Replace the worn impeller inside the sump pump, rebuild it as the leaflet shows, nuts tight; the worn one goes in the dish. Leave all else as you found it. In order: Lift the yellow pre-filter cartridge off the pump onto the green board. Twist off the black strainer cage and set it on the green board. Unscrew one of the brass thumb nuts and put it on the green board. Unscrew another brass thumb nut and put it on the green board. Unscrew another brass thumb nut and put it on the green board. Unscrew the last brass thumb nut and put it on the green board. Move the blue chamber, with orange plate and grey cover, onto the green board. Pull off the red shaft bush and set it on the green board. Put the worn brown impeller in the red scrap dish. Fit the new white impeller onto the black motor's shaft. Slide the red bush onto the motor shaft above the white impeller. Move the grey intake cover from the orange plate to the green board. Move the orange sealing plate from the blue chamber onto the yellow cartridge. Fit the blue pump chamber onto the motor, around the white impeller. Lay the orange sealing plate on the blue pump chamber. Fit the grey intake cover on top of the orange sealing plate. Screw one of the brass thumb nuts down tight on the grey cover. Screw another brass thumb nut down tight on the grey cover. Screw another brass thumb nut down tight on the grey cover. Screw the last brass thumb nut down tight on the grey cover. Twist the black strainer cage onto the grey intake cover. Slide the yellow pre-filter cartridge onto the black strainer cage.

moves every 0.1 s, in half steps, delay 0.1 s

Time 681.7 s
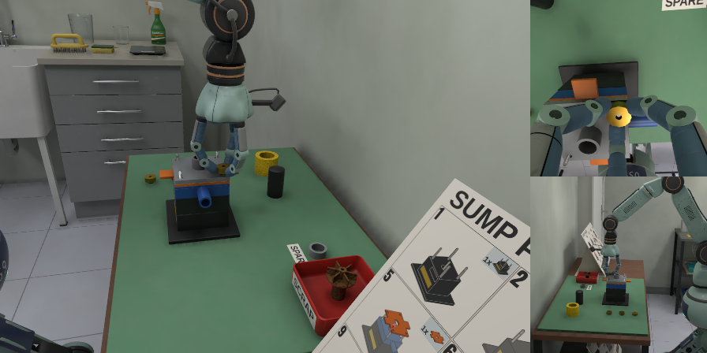C526 R487569403500600500448500414020t500483646i514509646m483508646e420455386

R501500497500514500500t500498500i501500500m499500500
R502500499500478500500t500496500i503501500m498501500
R502500499500454500500t500496500i503502500m497502500
R500498500499422498500
R500494500499396498500
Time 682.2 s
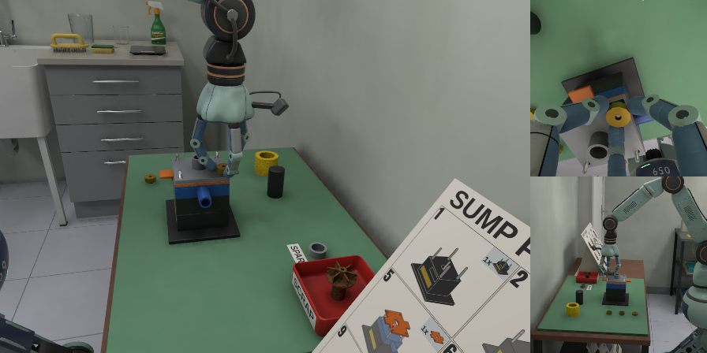C526 R487569403500600500448500415026t500479647i517510646m479509647e420455386

R500496500500384500500
R500498500500382500500t500499500i501500500m501500500
R500500500500380500500m501501500
R500500500500380500500i502500501
R500500500502380499500m501501500
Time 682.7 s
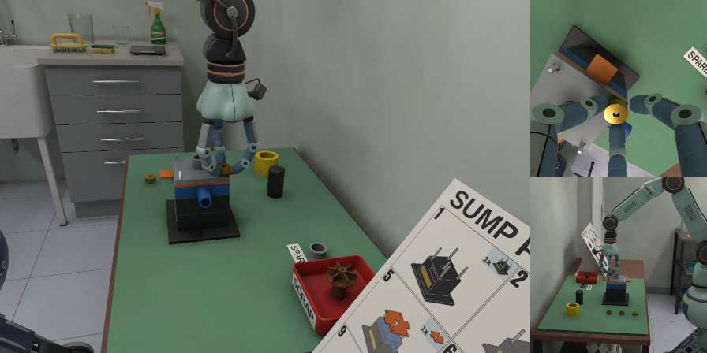C526 R487568403500600500558500418029t500477647i519511646m479511647e419454386

R500500500502380499500
R500500500500384500500
R500500500499382498500
R500500500499382498500
R500500500500382500500
